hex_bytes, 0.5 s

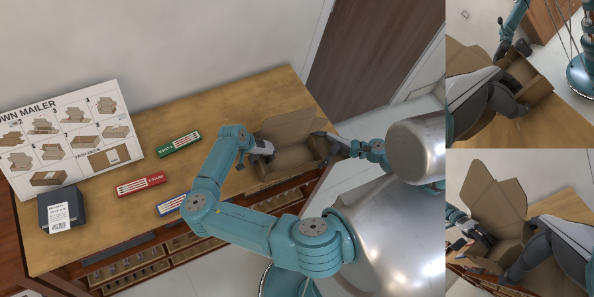R 349 1132 648, -87 26 -41, -43 -2 90, 96, tips 16 -16 120, 21 115 118, 4 113 121. L 166 1131 604, 1 100 0, -96 2 -29, 31, tips 15 -26 123, 21 -70 125, 4 -73 125. Base. Camera 1964, 3 87 50, 100 -3 0

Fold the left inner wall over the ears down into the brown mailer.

8008008008008008000008027E47FD8008008008008008008028237FB7C680C7F8DDA80D78F7EC7F485D7F280183F800800800800
